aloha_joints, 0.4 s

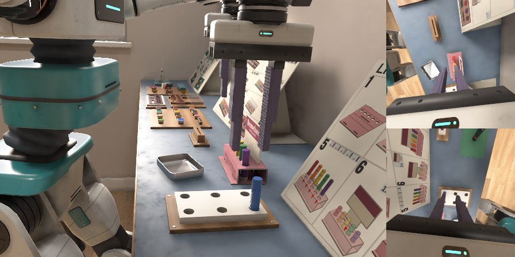R joints 93 57 -84 113 -85 97 -41, 417 -251 147, 0 0 -100, -99 -13 0, 32. L joints 104 18 -92 100 -77 89 0, 409 22 173, 1 0 -100, 99 14 1, 24. Torso joints 332. Base. Camera 347 -691 293, -3 96 -29, 100 4 4
[1.812, 0.310, -1.608, 1.742, -1.352, 1.562, -0.002, 0.18, 1.617, 0.988, -1.466, 1.969, -1.488, 1.692, -0.719, 0.25, 0.332, 0.000, 0.000, 0.000]

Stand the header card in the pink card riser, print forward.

[1.824, 0.353, -1.597, 1.817, -1.329, 1.572, 0.031, 0.18, 1.619, 0.987, -1.465, 1.970, -1.488, 1.693, -0.716, 0.25, 0.332, 0.000, 0.000, 0.000]
